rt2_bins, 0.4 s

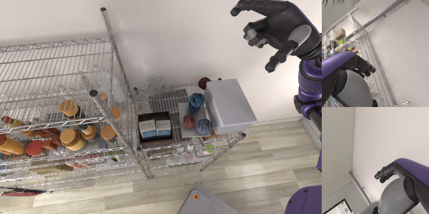R 557 -389 639, 39 92 3, 82 -37 44, 168, tips 26 -19 216, 41 182 218, 11 183 219, -18 69 127, -37 65 129. L 756 365 614, 37 -93 1, -91 -36 20, 168, tips 26 19 216, 37 -182 218, 7 -183 219, -22 -184 213, -49 -181 180. Camera 522 122 936, 33 -40 -85, -79 -61 -2

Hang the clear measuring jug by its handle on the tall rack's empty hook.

0 133 128 126 126 129 127 11 128 135 130 128 118 129 129 121 128 128 130 122 128 129 123 128 128 128 128 128 128 0 128 128 128 128 128 128 128 128 128 128 128 128 128 128 128
